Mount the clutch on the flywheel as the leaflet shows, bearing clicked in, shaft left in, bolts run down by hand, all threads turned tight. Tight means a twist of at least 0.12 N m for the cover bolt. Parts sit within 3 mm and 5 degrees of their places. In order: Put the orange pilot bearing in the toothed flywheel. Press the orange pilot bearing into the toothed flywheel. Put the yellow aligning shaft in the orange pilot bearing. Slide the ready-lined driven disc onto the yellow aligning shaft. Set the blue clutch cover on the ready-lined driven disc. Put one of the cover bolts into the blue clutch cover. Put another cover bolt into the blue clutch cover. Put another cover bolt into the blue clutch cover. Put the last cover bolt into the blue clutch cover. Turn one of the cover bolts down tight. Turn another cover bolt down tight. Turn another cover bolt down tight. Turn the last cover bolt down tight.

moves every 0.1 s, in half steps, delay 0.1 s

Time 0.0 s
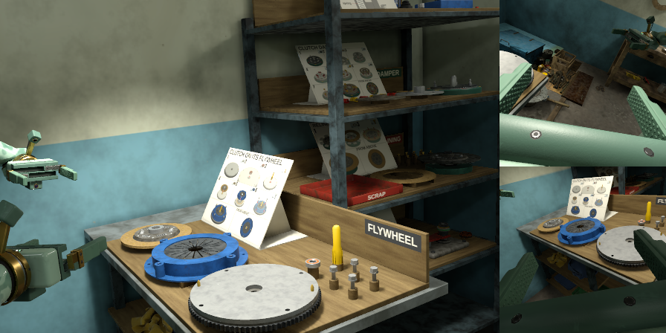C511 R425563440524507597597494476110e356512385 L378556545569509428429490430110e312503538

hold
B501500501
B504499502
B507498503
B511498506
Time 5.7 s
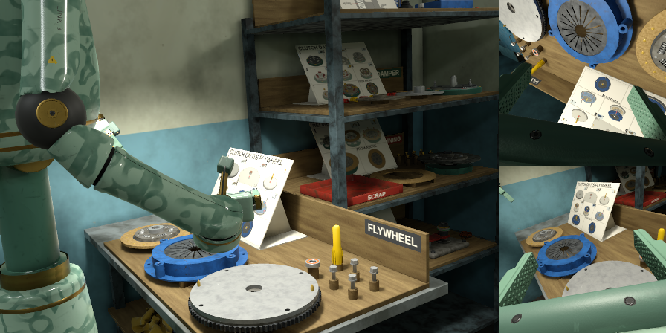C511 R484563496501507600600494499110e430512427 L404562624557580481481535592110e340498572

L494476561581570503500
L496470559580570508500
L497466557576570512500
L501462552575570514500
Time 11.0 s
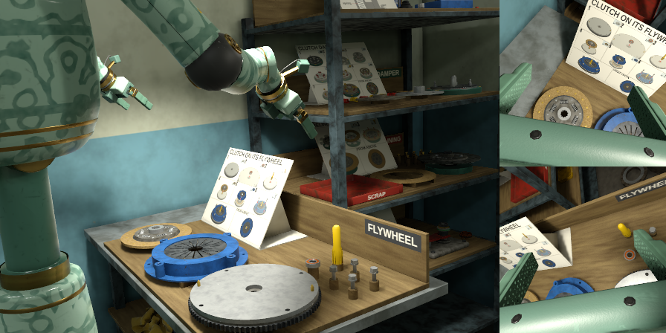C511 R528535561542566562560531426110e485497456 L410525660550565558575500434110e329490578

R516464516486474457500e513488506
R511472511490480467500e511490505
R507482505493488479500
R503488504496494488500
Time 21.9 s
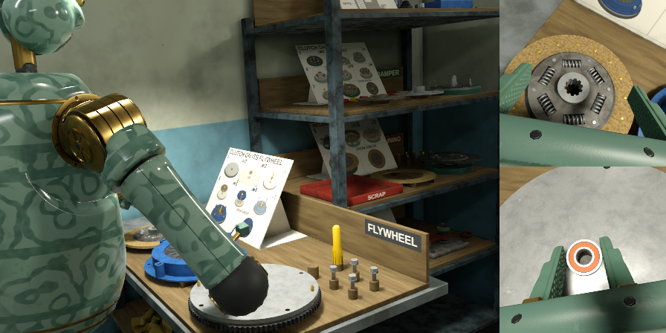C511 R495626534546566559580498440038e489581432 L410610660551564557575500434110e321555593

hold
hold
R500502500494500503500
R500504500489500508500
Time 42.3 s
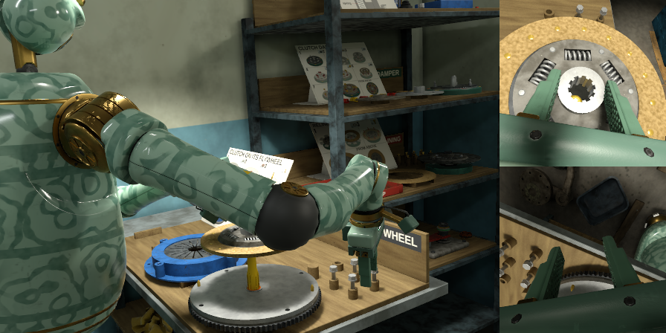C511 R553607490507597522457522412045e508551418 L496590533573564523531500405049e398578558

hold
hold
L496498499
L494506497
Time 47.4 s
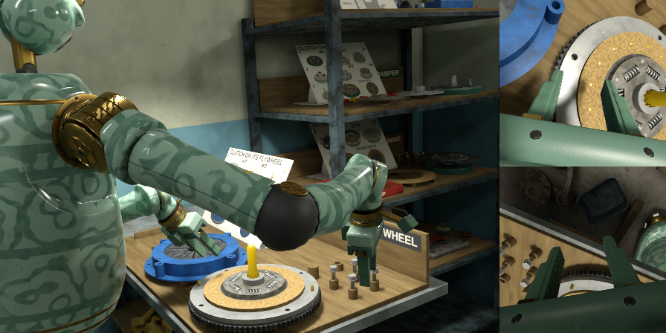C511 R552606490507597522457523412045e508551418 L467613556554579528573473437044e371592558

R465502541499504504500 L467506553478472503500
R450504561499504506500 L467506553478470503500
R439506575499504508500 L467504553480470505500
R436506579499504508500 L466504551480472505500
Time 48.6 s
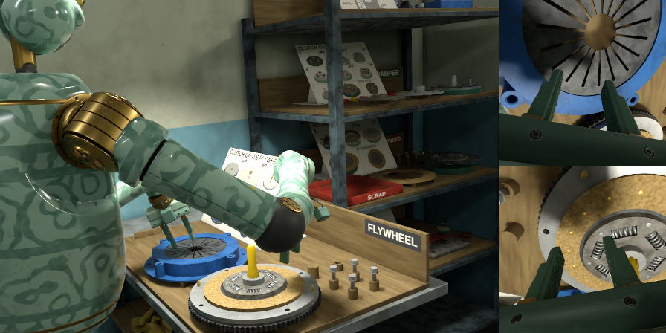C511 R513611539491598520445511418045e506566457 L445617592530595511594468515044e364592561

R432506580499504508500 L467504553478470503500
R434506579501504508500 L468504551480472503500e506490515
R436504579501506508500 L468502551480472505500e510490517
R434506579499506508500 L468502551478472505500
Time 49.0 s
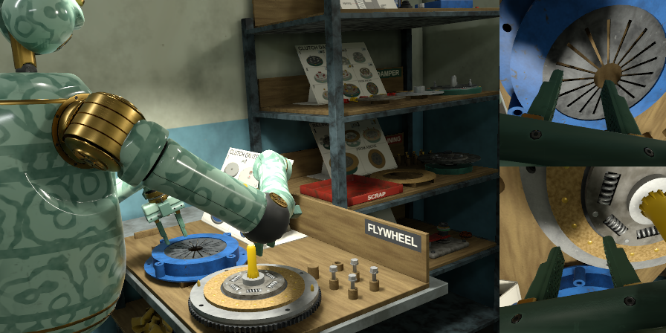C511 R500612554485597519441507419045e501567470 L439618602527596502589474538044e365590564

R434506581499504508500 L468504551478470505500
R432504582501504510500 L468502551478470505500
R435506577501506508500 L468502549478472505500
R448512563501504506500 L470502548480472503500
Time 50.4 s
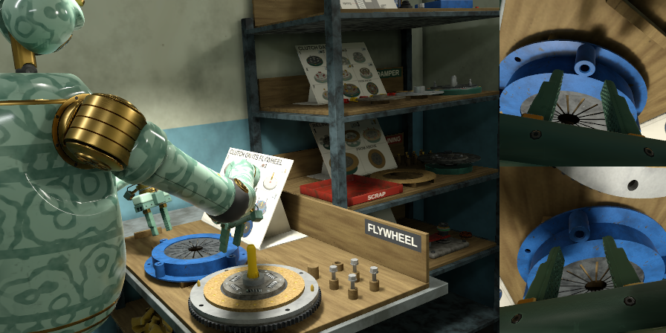C511 R478620581477595520437501423045e483565498 L425620625525595481564499577044e367580579

R502500500
hold
hold
hold
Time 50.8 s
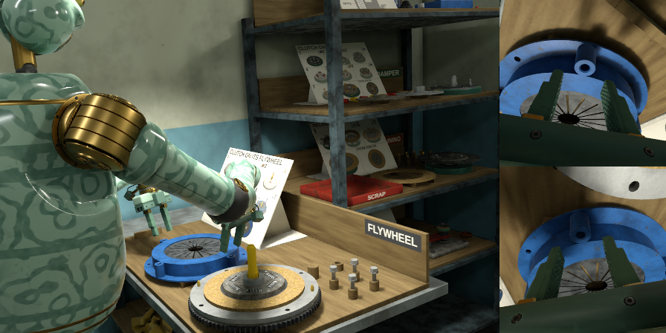C511 R478620581477595520437501423045e483565498 L425620625524595481564499577044e367580579

R500518500 L498518500
R502538500500500502500 L498538502
R500544500 L500544502
R498540500 L502540500
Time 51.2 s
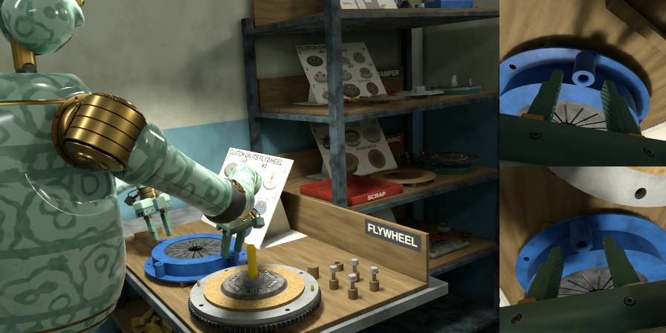C511 R479625581476595520437500423045e482565499 L425626625524595480564500577044e367580578

R496534501 L502534498
R500526500 L500524498
R500514500 L500512498
L500504498
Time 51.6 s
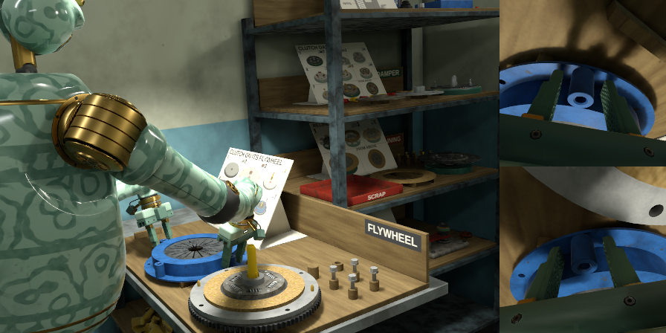C511 R478633582476595520437500423045e478566501 L425633625524595480564500577044e368581578

hold
R500498498502500500460 L500498500500500502460
R500498498502500500460 L500498500500500502460
R500498498500500500474 L500498498500500500460
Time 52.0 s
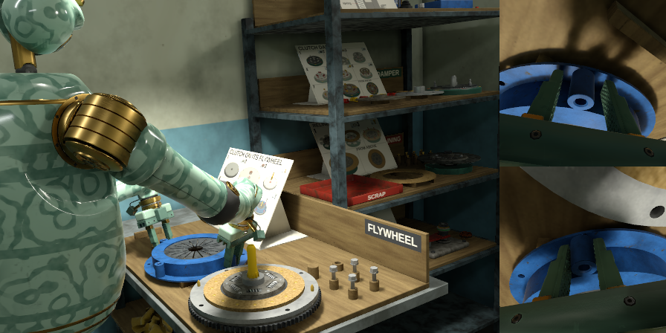C511 R478633582476595520437501423026e478566500 L426633625524595480564500577044e368581578

L498498498
hold
L500498500500500500468
hold
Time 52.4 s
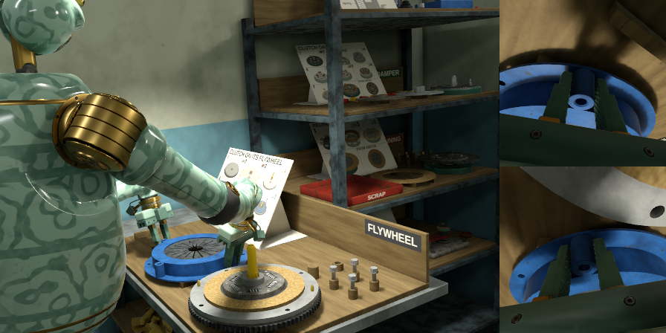C511 R478633582476595520437501423026e478566501 L425633625524595480564500577026e368581578

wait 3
R500488500 L500490500
R500476500 L500476500e506500497
R500450500 L500450498
R500422498 L502422498
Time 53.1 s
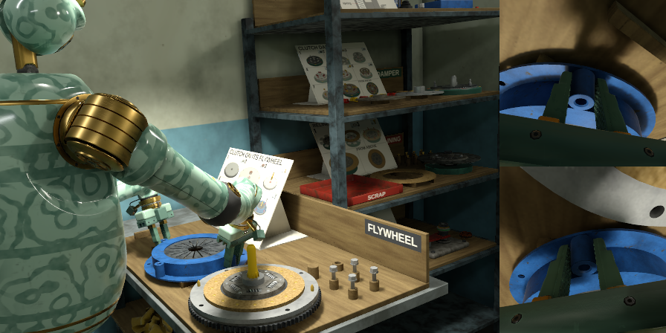C511 R478632581476595519437499423026e480567500 L425632625523595480564501577026e368582577

R501406494504502499500 L505408495
R506396483 L509398489501504496500
R516400468504502499500 L521404477501506496500
R524416449504504501500 L533418461502506498500e496484519
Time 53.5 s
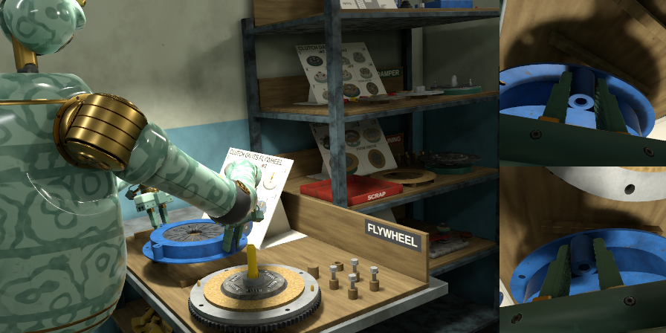C511 R479617580477595519435499424025e485565496 L426617623523595480564501577025e369580579

R530430434504506501500 L540430450502508498500e486478528
R531428429504508501500 L543430444502510498500e484470534
R531428427502508500500 L543430442499510496500e494466533
R531430427502508500500 L543432442499510496500e509470525
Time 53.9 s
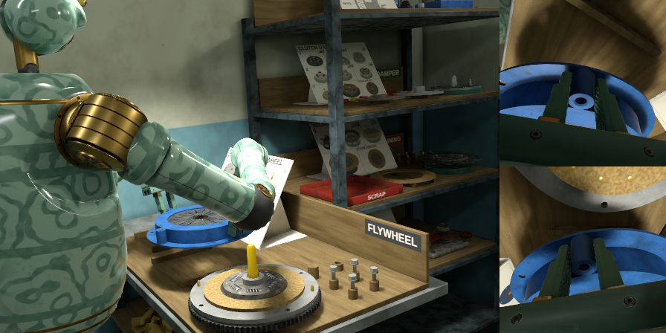C511 R485604567478595521431500428026e496565483 L435604613521596480569500573026e368576583

R531436425502508500500 L547434441499510496500e518466526
R532444423504508499500 L549442439499510496500e521466523
R532456419504510501500 L550454437497512496500e532476510
R533466415502510502500 L552464433497512496500e542484497
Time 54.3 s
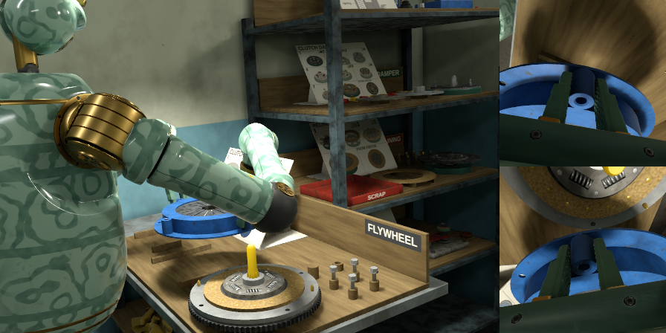C511 R493593548480595523425500434026e507561463 L447594599520596478574500567026e374569588

R535474413502512500500 L553472430498512498500e547490488
R535478411502512500500 L557478430499514496500e552492481
R532482409502512500500 L557480430497514496500e553492477
R532482409502514500500 L557480430498514498500e555490473
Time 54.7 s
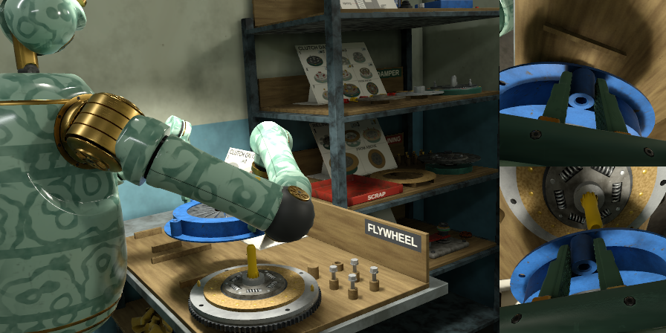C511 R499592532481595525420500440026e510560448 L458592586518596477580500560026e382569584

R533482411500512498500 L555480428500514498500e555488471
R533484415500510498500 L551480431497512496500e550488467
R531488425500508500500 L544486436498508498500e542490468
R526496440 L533492445500504498500e533496472
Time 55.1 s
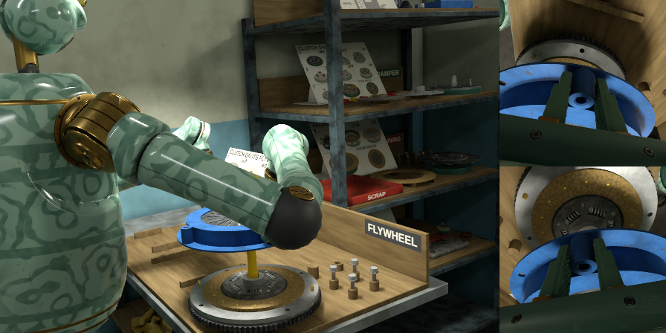C511 R507592513483595527415500447026e510554427 L471593571516595474585500552026e395568576

R519508457 L521506461e517506476
R511522472500502498500 L511520476e507512477
R502536486 L502534488498502498500e497518480
R499544494500502500500 L497540496e492518485
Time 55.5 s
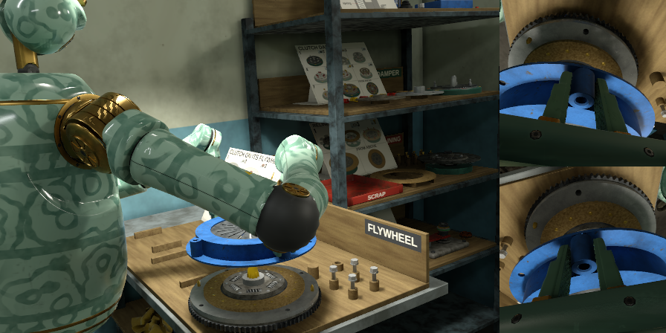C511 R512599503484595527414501448026e506553417 L477599562516595475586500551026e399572568

R497546496 L496542499e492516487
R497544496 L496540499e492512489
R497536496 L496532499e493508491
R496524497 L496520499e497504494
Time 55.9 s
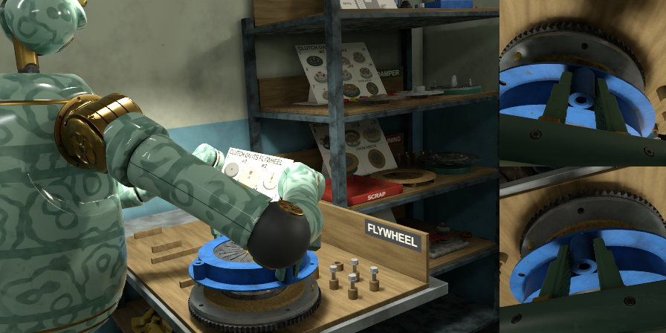C511 R512611503484595527414500448026e504558417 L477612562515595474586500551026e397575565

R497504496 L498502498e498500500
Le501498504
hold
hold
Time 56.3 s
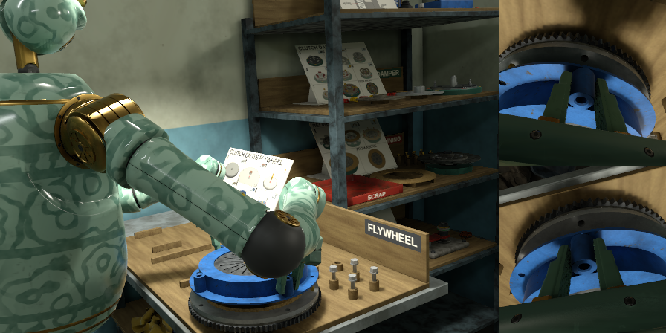C511 R512616503484595527414500448026e502560418 L477617562515595474586500550026e397576564

R497490496 L498486498
R495498495 L496494497500500498500
R493504495502502500500 L494500497
R493504495 L494500499500500498500
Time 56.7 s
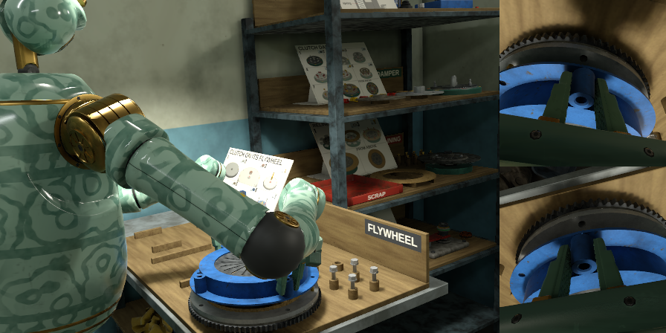C511 R512618503484595527414500449026e502561418 L477618562515596475586500550026e396576564

R496502497 L496500499
R496500497 L496500499
R497500496 L496500499
R497500496 L496498499
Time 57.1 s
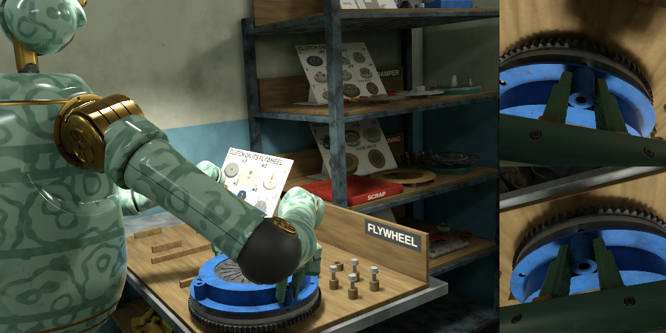C511 R511622503484595528414501449026e500563418 L476622562515596475586499550026e396577563

R496498497 L496496499
R496494497 L496494499
R497490496
hold
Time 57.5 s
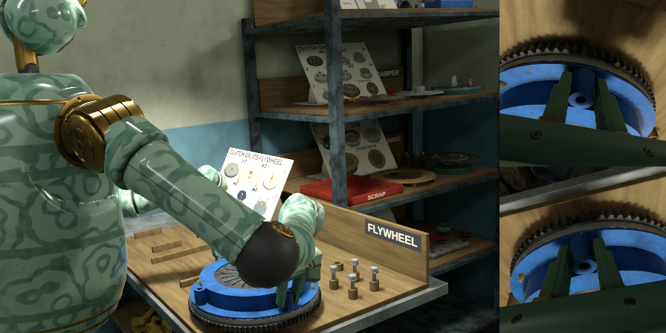C511 R511625503484595528414501449026e500564418 L476624561515596475586500550026e396578563

hold
L498486500
L498486500497500496500
hold
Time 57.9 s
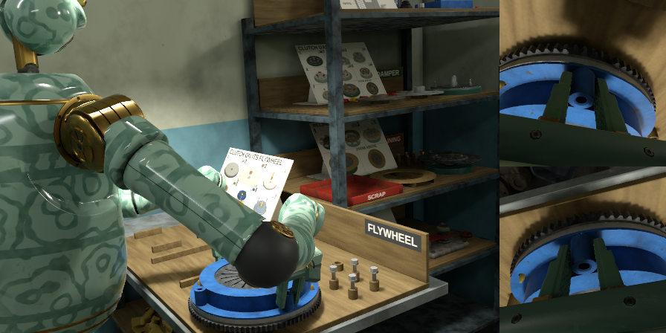C511 R512625503484595528414501449026e500564418 L476625561515596475586499550026e396578562

hold
hold
hold
R496500499502500500514 L498496498500500498514
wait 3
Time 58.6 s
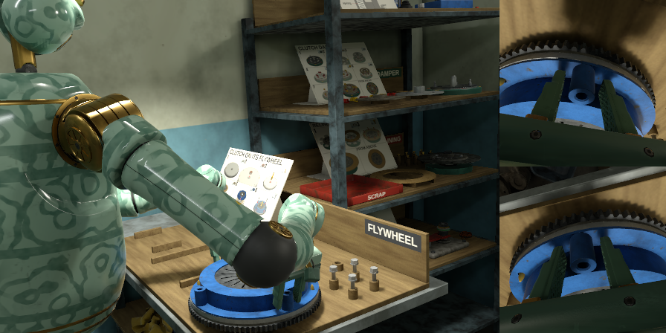C511 R511624503485595528414501449040e500564418 L476623561516595475587499550040e396577563

R500490498 L496494501
R499468496 L496472501
R502452498500498498500 L494454503500498500500
R506444501497496496500 L495444509500496502500
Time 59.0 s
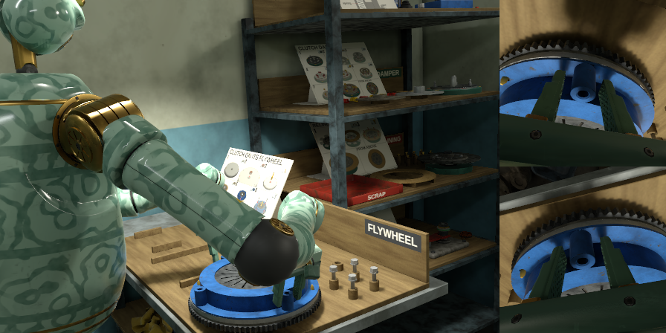C511 R511620502485595528414502449040e502561417 L476620561516595475586499550040e395577564

R513456510497490490490 L492450517501488504500
R523478523496482482500 L488468528501476506500
R528494533493478477500 L486486532501470508500
R531498536493476475500e503524550 L486490534501466508500
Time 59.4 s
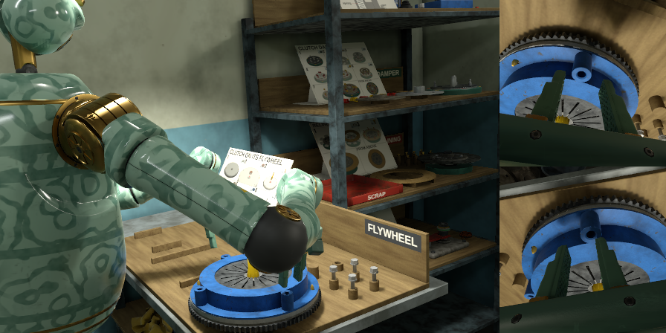C511 R514613505490596525419507442030e504560420 L474611565517596477581500559040e395576567

R531500536495474474500 L485490536501466508500
R533498534495476474500 L484490534503466508500
R533498534492476473500 L484490532503466508500
R531498536492476473500 L484490534501466508500
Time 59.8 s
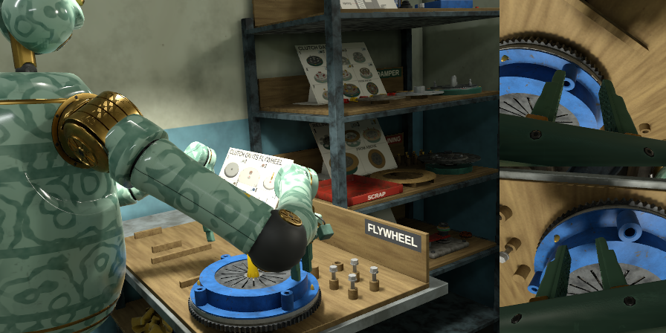C511 R522613513505598520433518428030e505564431 L471610573516597482562504578040e393575570

R531498536495476474500 L484490534501466506500
R531498536495476474500 L484490534503468506500
R531496536494474472500 L482490535503468508500
R533496536494474472500 L484490532501466508500
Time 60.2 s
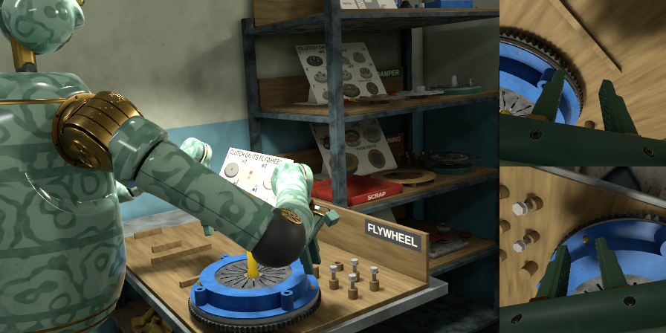C511 R530613522522596516455525414030e505566443 L467607582515598488537505593040e390573574

R533496536495476474500 L482490535501466508500e499496508
R531498536495476474500 L484488534503466508500
R531498538494476472500 L484490532503466508500
R531496536494476472500 L482490535503466508500
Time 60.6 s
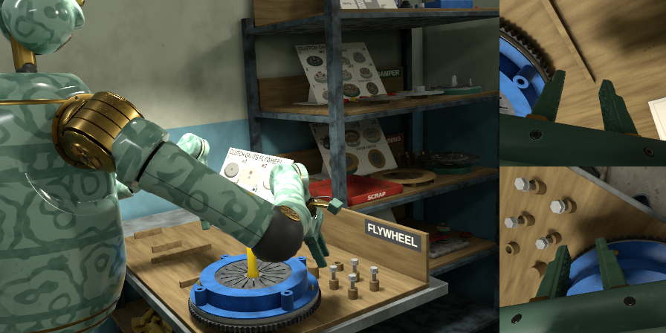C511 R537612530538591517478527406030e505567450 L464605589512599493510505599040e390572576

R529496539495474474500 L482490535501466508500
R529496539495474474500 L484490532501468508500
R531496538495476474500 L484490532503468508500
R531498538495476474500 L482490533503466508500
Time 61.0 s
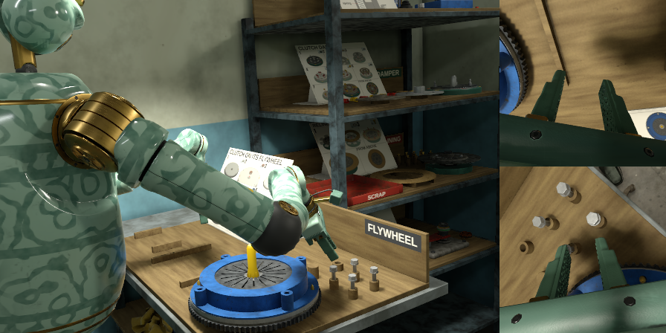C511 R544612539551583521501524403030e505566456 L460603597507600497484504599040e389569579

R529500539495474474500 L482490533501466506500
R529502539494474472500 L482488535501466506500
R527506539495474474500 L484490530503470508500
R527510539495474474500 L489492524503476506500
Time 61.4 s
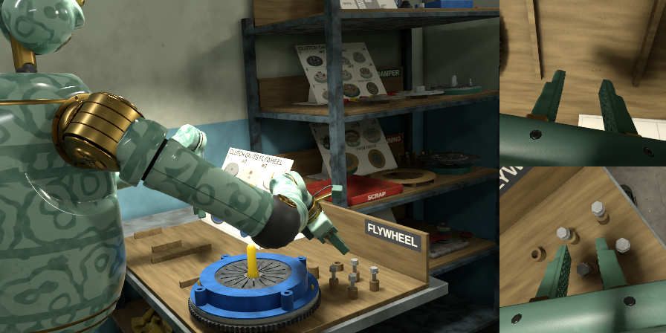C511 R551612547562573528524516404030e505565462 L456601605502600499458502591040e389566582

R529516537495476474500 L492494515501484504500
R527518539497474474500
R525518535497476476500
R520516530495480480500
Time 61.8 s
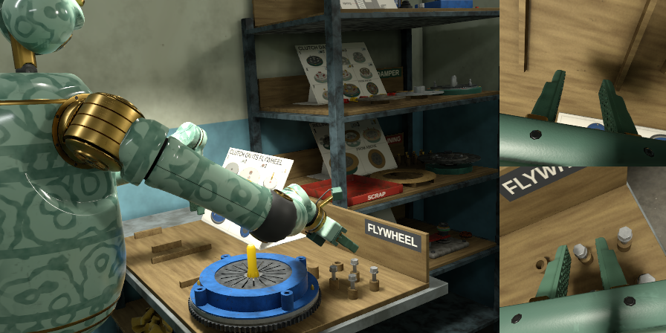C511 R558615556569562537544505410030e504565468 L455601607500600500450500586040e389565583

R513510519498488488500
hold
hold
R498500498500500500500
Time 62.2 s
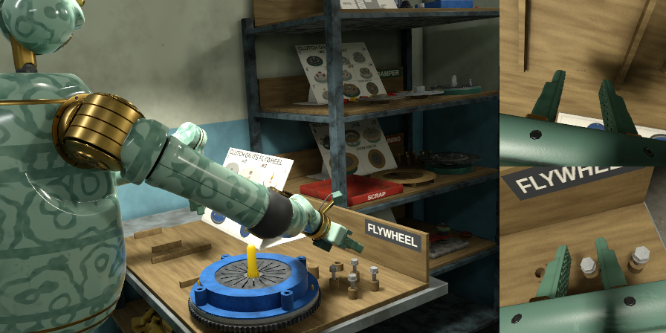C511 R560617560571557541550500414030e503565470 L455601607500600500450500587040e389565583

hold
R500510500
R500530500
R498538500
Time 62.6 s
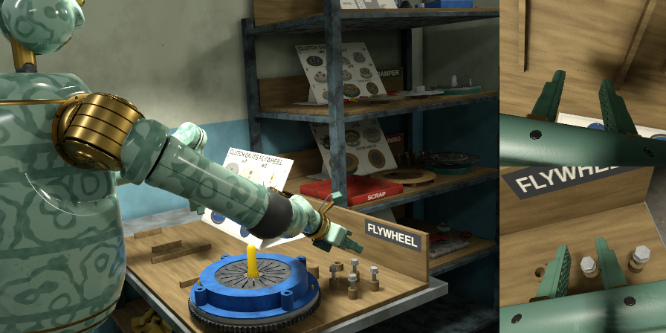C511 R561619560571557541550500413030e502566472 L455601607500600500450500587040e389565583

R498530500
R500518500
hold
R500500498
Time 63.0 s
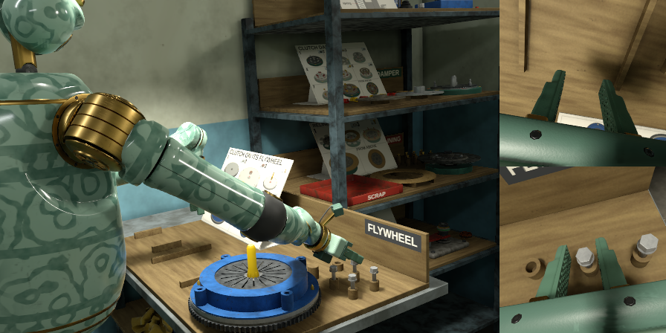C511 R560625560571557541550500414030e500567474 L455601607500600500450500587040e389565583

R498498498500500500470
hold
hold
hold
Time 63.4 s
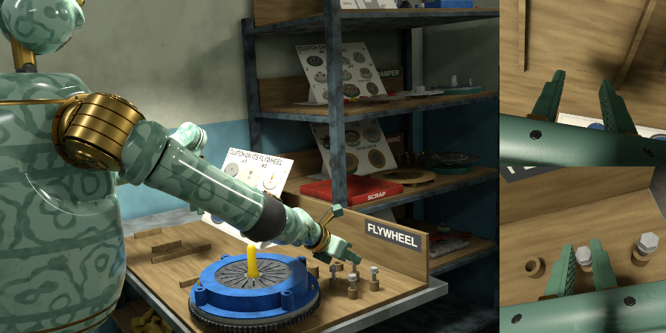C511 R560625560571558541550500414018e500567473 L455601607500600500450500587040e389565583

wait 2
R502482500
R502464500
R500450500
R496440501
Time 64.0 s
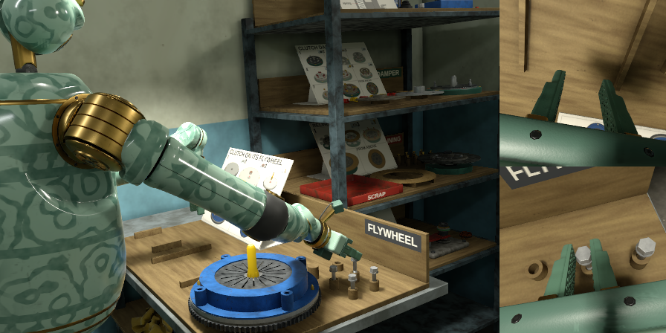C511 R561622560571558541550500414018e501566472 L455601607500600500450500587040e389565583

R482438500500496500500
R466436500500492500500
R442438504500486500500
R422442504500482500500
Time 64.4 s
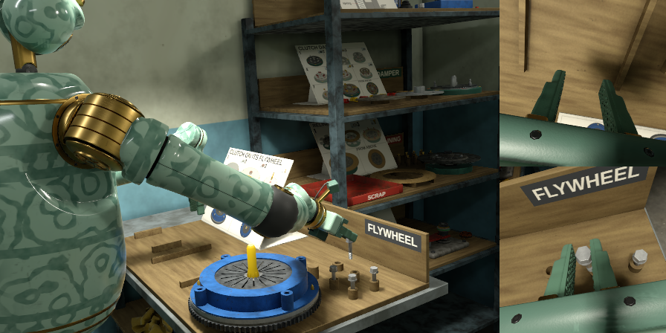C511 R557608560569557543553500415018e505563466 L455601607500600500450500587040e389565583

R410456506500482500500
R402470505500480500500
R400486505500478500500
R396496506500476500500
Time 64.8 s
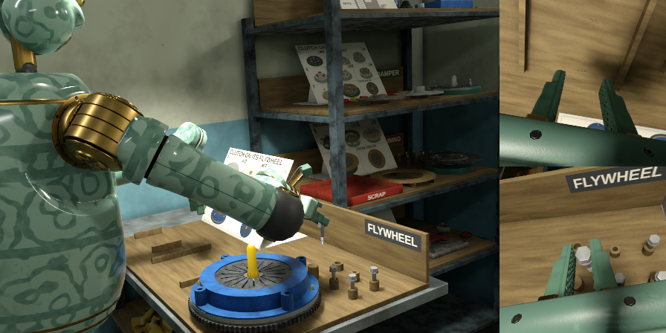C511 R538598561563557553564500423018e507563460 L455601607500600500450500587040e389565583

R392500506500476500500
R392498506500478502500
R390500504500476502500
R390500504500476500500
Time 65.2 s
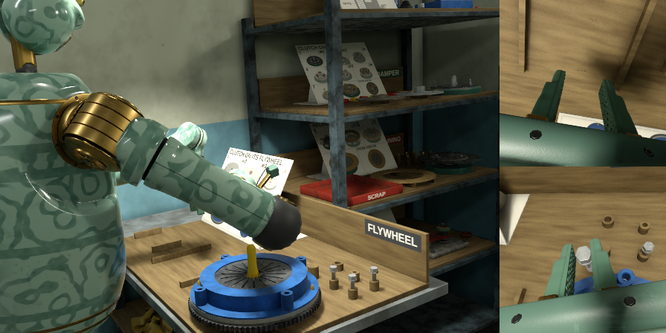C511 R512598562551557564578500437018e504567458 L455601607500600500450500587040e389565583

R394500504500478500500
R396500504500478500500
R396500504500476500500
R402502503500478502500
